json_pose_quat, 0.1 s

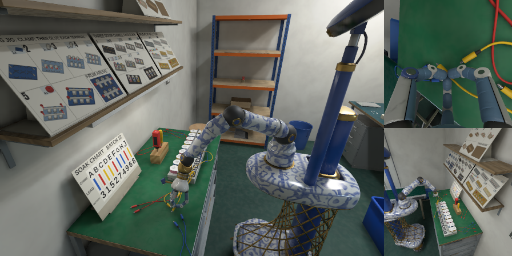R 563 322 28, 12 50 -86, -20 -83 -52, 4, tips 0 -11 130, 9 3 133, -9 3 133. Base. Camera 286 1028 837, 23 -87 -43, -97 -26 0
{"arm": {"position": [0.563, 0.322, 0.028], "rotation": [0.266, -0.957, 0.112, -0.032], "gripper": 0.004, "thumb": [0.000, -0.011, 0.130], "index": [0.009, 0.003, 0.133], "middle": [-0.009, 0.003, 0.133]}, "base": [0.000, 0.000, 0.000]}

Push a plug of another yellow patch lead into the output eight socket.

{"arm": {"position": [0.563, 0.322, 0.051], "rotation": [0.265, -0.957, 0.112, -0.031], "gripper": 0.000, "thumb": [0.000, -0.009, 0.129], "index": [-0.001, -0.001, 0.126], "middle": [0.001, -0.001, 0.126]}}
